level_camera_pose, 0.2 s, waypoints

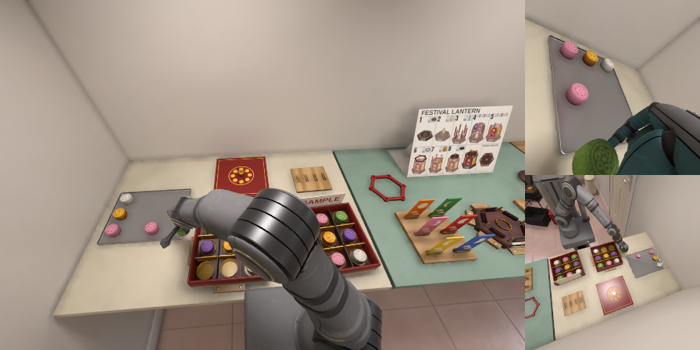R -260 616 340, -1 100 1, -70 -1 72, 24, tips 13 14 104, 13 63 105, 5 37 56. Base. Head -5 48. Camera 732, 0 74 68, 100 0 0
R435654335499600501430499572024t500500500i500500500m500500500 B500500500 E500500

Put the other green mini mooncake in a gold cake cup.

R445654321500600500430500572009t501510499i501490498m500500498 E499500
